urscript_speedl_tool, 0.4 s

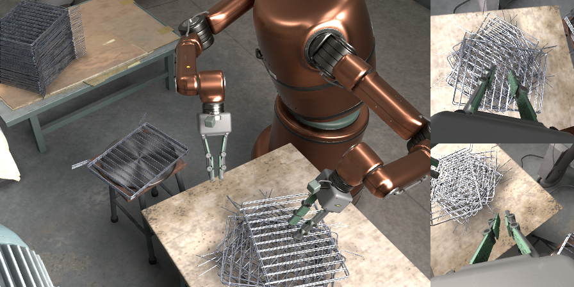R 40 1123 990, 8 82 -57, -99 -1 -15, 15. L 261 1115 800, -45 89 -8, -14 2 99, 37. Camera 1785, 2 71 70, 100 -3 0

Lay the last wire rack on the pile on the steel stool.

speedl(in_tool([0.110, -0.107, 0.092, 0.08, 0.00, -0.10]), a=5) # right
rq_move(227) # right
speedl(in_tool([-0.161, -0.105, -0.062, 0.08, 0.01, -0.12]), a=5) # left
rq_move(187) # left
